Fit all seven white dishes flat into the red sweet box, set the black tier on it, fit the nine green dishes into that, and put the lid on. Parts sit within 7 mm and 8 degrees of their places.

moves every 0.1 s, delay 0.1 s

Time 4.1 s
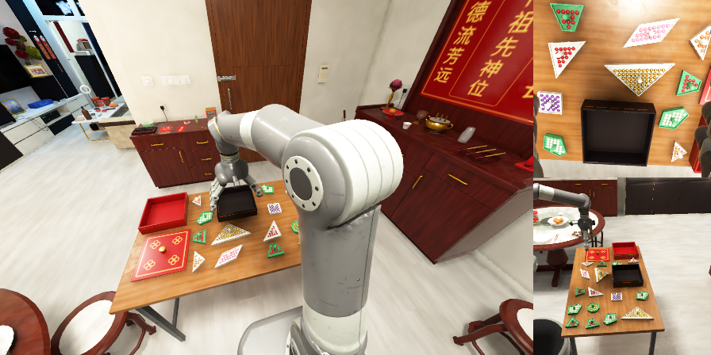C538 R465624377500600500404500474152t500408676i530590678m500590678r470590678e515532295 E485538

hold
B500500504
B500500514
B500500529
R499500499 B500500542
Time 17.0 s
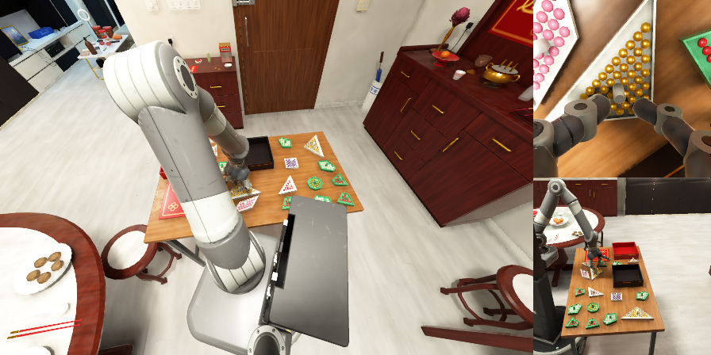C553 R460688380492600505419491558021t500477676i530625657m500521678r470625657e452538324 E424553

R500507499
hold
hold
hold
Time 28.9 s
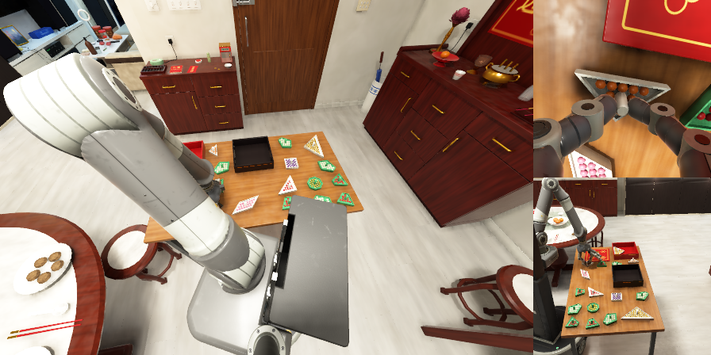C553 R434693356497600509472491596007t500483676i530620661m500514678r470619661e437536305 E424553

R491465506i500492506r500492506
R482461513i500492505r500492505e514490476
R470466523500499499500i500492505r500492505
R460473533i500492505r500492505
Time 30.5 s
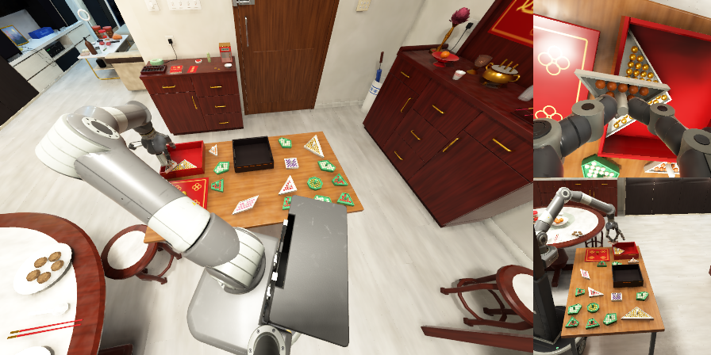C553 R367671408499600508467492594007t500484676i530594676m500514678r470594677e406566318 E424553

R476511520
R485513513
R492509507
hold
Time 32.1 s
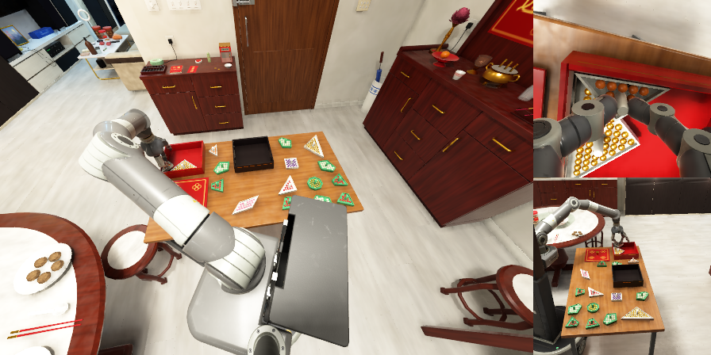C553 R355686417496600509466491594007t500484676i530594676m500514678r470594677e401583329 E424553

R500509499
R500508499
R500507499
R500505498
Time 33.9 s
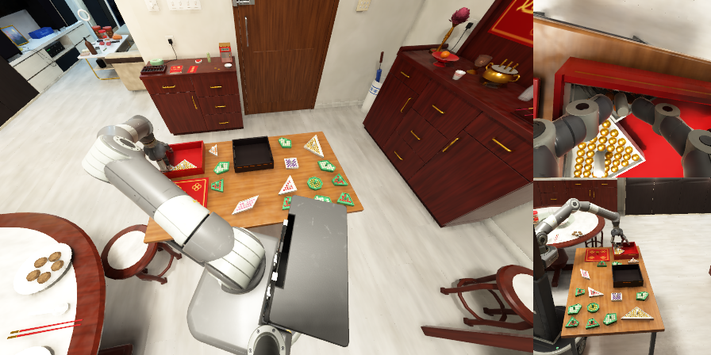C553 R355692416496600509466490594018t500478676i530602672m500520678r470602673e400586329 E424553

Ri500513491r500514489
R500494500i500510492r500512491
R501483500t500499501i500506495r500508494
R507472504500502500500t500501501i500503497
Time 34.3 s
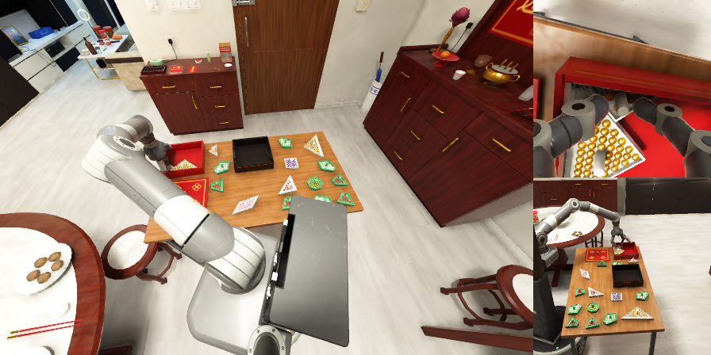C553 R355692416496600509466490594023t500475675i530621660m500521678r470621660e400585329 E424553

R516465510500506500500t500502500i500502498
R528468519500509499500
R538475526499511499500
R546484531499512500500
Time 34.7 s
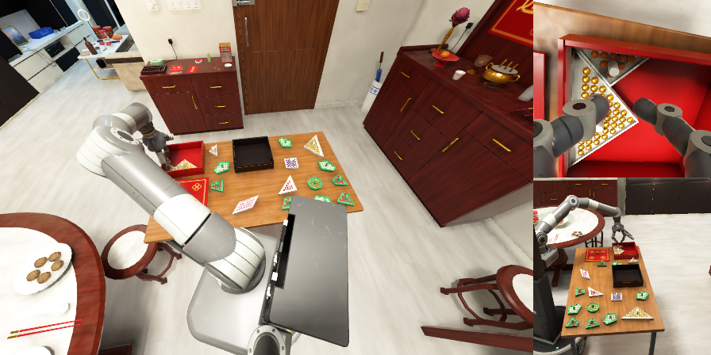C553 R362678421497599510474490596022t500476676i530624657m500521678r470624657e404578329 E424553

R548491533500512500500
R549496532500512500500e513504519
R549500532500512500500
R548502532500512500500
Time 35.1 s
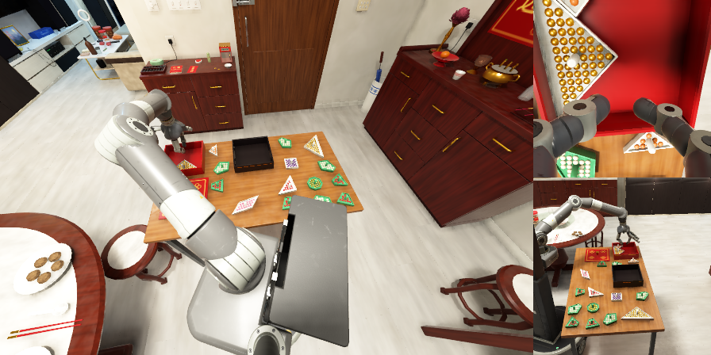C553 R383673435499600509492491599021t500476676i530624657m500521678r470624657e410577337 E424553

R546503531500511500500
R541505527500510499500
R535507524501508499500
R527509518501506500500
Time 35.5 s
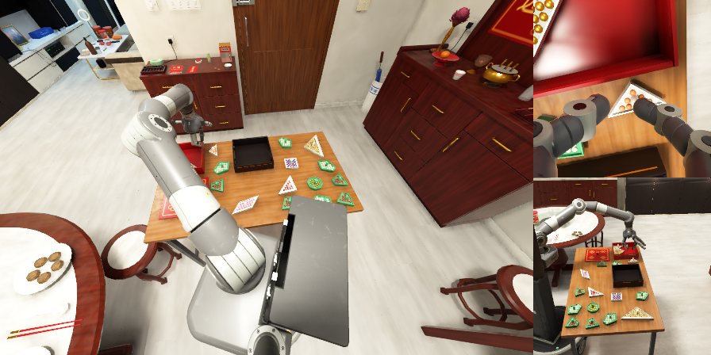C553 R403675448501600509509491599021t500476676i530624657m500521678r470624657e418582347 E424553

R518512511
R510511506500502500500
hold
R500500501501500500500
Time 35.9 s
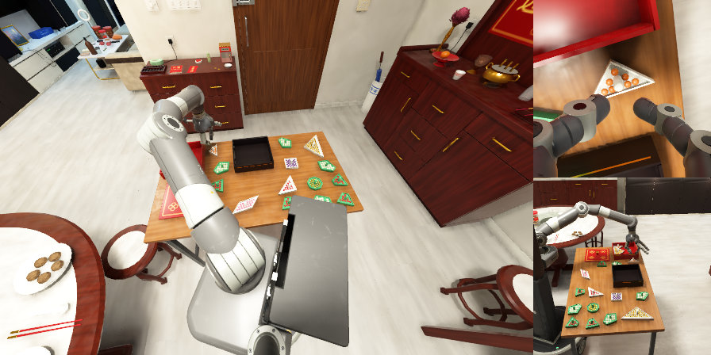C553 R411680454501600509515491598021t500476676i530624657m500521678r470624657e422586353 E424553

hold
hold
R500510500
R500520500
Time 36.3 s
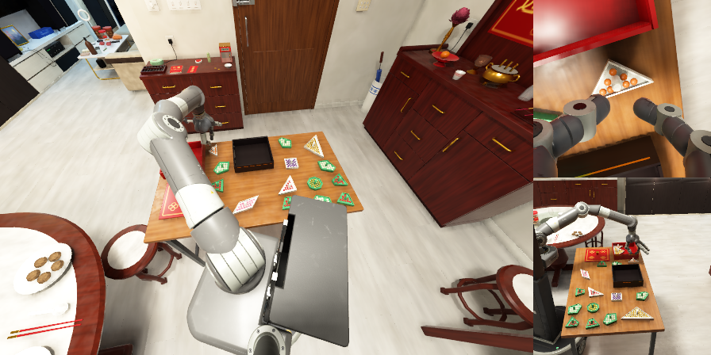C553 R411680454501600510515490598021t500476676i530624657m500521678r470624657e422586353 E424553

R500525500
R501524500
R500520499
R500515499
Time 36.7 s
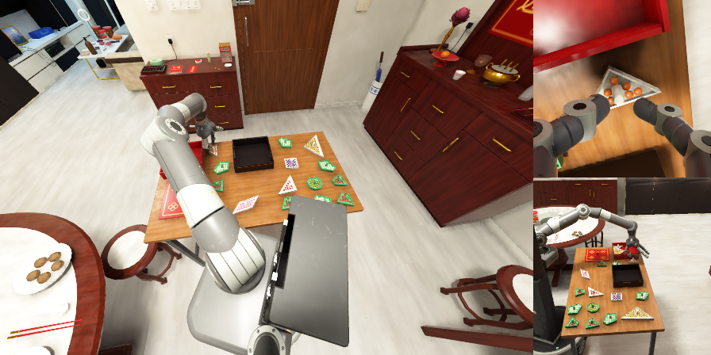C553 R412689454502600509515491598021t500476676i530624657m500521678r470624657e421590354 E424553

R500508500
hold
hold
hold
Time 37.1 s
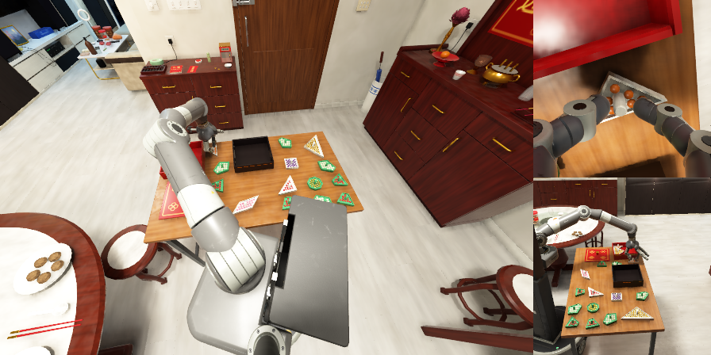C553 R412693454501600509515490598021t500476676i530624657m500521678r470624657e421592355 E424553

Rt500504500m500495500
Rt500505500
Rm500494500
Rt500505500m500494500
Rt500505500m500494500
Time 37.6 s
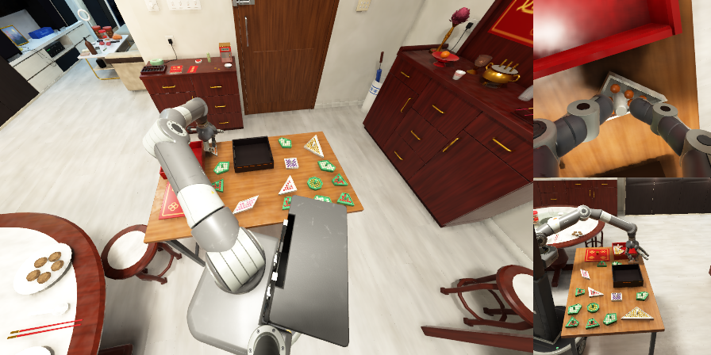C553 R411693454501600510515490598013t500480676i530624657m500516678r470624657e421592355 E424553

Rt500501500m500498499
Rt500504498i500498502m500492496r500499501
Rt500508496i500493506m500485493r500495504
Rt500512495i500493506m500481492r500491508
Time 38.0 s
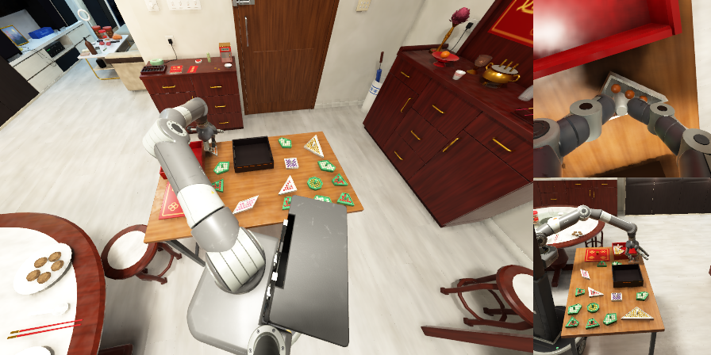C553 R411693454501600510515490598009t500482676i530624658m500514678r470624658e421592355 E424553

Ri500492506m500483492
Ri500492506m500482492r500492506
Ri500492506r500492506
Ri500492505r500492505
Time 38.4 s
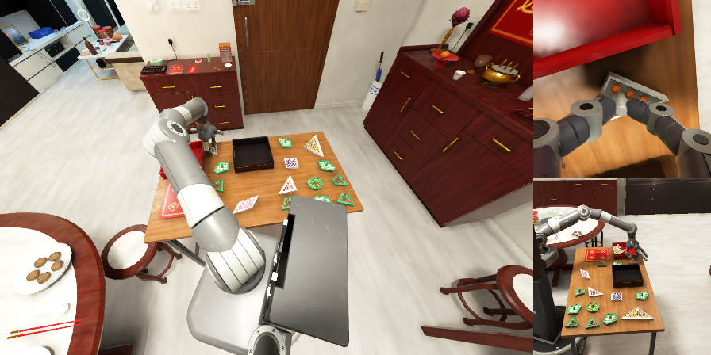C553 R412693454501600510515490598007t500482675i530615665m500513678r470615665e421592355 E424553

Ri500507495r500504497
Ri500507495r500505496
Rr500507495
Ri500507494r500506495
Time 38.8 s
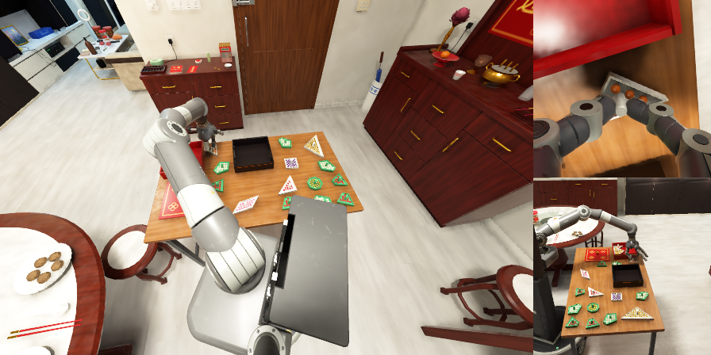C553 R411693454501600510515490598007t500482675i530616664m500513678r470614665e421592355 E424553

Ri500507494r500507495
Ri500507494r500506495
Ri500505496r500506495
hold
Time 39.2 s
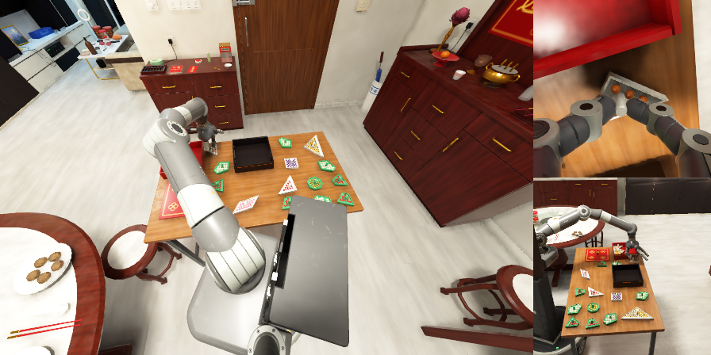C553 R411693454501600510515490598007t500482675i530624658m500513678r470621660e421592355 E424553

hold
hold
R500487499500497500500
R499474499500493500500
R495467498500483500500
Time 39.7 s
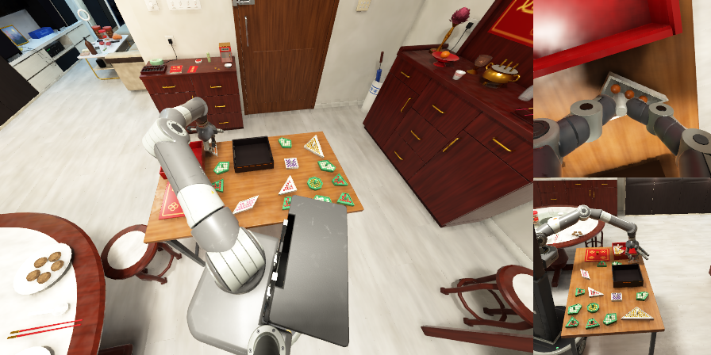C553 R412692454501600509513490599007t500482675i530626656m500513678r470624657e421591354 E424553

R490468496500474500500
R483472494500470500500
R478477492500470499500
R473483491500470499500e498494497
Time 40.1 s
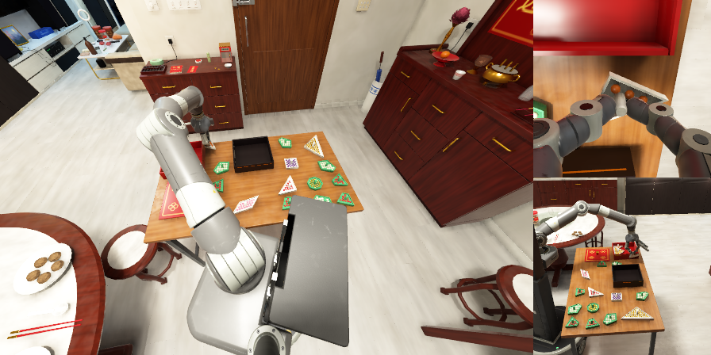C553 R408679453498599510485490598007t500482675i530626656m500513678r470624657e424582352 E424553

R469489491499470500500e497499497
R468495490499470500500
R469498490500470500500
R468500489500470500500
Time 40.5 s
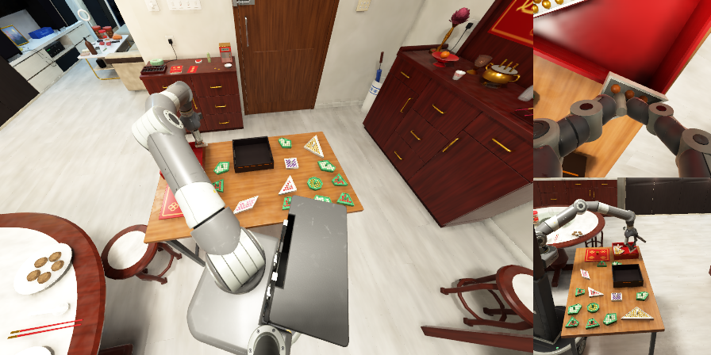C553 R394673448494600508437490577007t500482675i530626656m500513678r470624657e423580350 E424553

R467500489500470500500
R468503490500471500500
R470505490500472500500
R475508491499478501500
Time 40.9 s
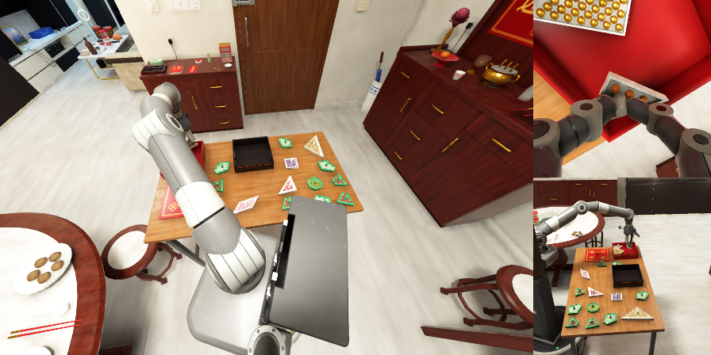C553 R380673444492600505409491540007t500482675i530626656m500513678r470624657e422583351 E424553

R481510494499486501500
R491507498500494500500
hold
hold
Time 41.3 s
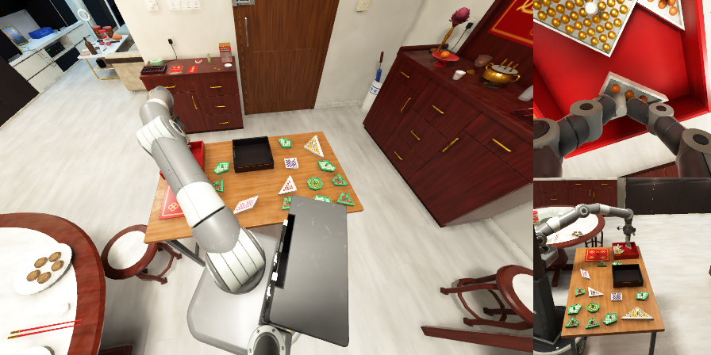C553 R372677441491600502402491518007t500482675i530626656m500513678r470624657e420589352 E424553

hold
R500504500500501501500
R500508500
R500511500500501500500
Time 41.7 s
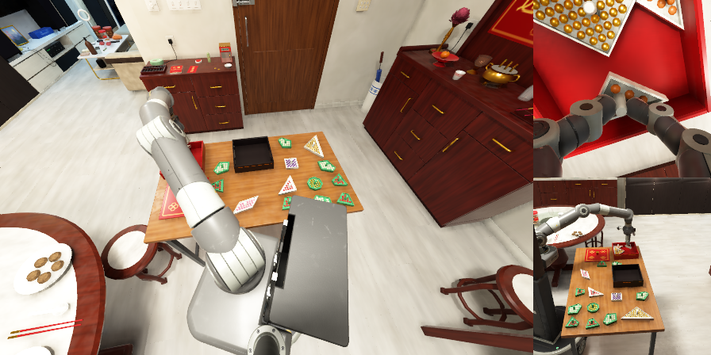C553 R371678441490600502402490518007t500482675i530626656m500513678r470624657e420589352 E424553

R500512500
R500513499
R500512499
R500511500
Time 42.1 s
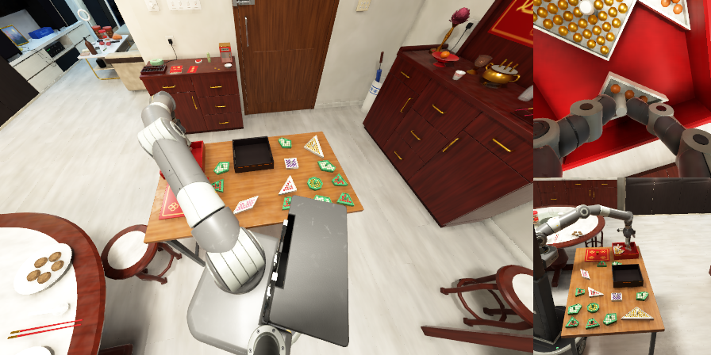C553 R371683441490600502402490519007t500482675i530626656m500513678r470624657e420591353 E424553

R500511500
R500511500
R500510499
R500509500
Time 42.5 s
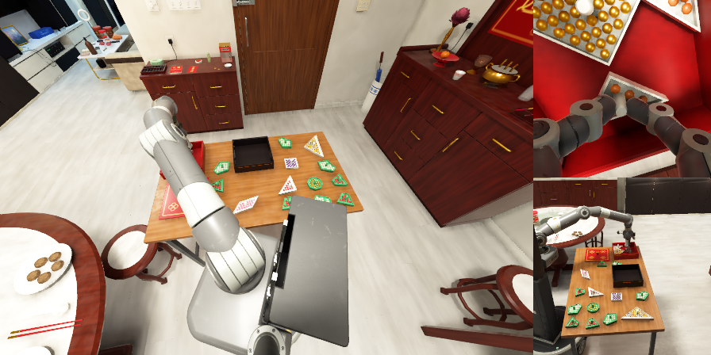C553 R371688441490600502402490519007t500482675i530626656m500513678r470624657e419593354 E424553

R500508500
R500507500
R500505500
R500503500
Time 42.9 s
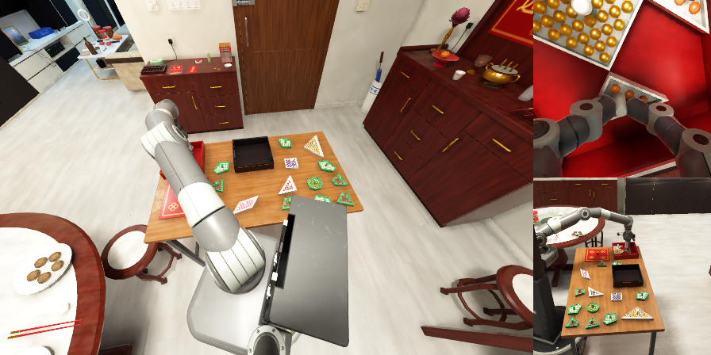C553 R371692441490600502402490519007t500482675i530626656m500513678r470624657e419595354 E424553

R500502500
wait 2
Rt500506498i500501499m500491496r500501499
Rt500499500i500499500m500499500r500499500
Rt500498500i500499500m500501500r500499500
